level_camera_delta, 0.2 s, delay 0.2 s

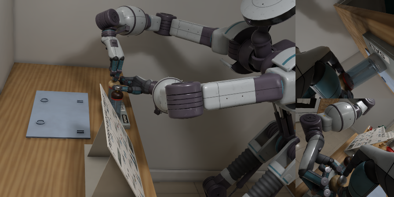R -69 629 1578, 0 100 0, 34 0 -94, 17, tips 21 31 153, 23 83 155, 9 54 93. L -59 674 1580, -98 0 -19, 19 -1 -98, 29, tips 21 -24 153, 22 -90 155, 9 -56 78. Base. Camera 809, 6 42 91, 99 -13 0

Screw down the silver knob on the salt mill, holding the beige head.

R502501500500500500501t500501500i499502500m500499500 L500500499500500500485t502465491i505532491m500500500 B500500500
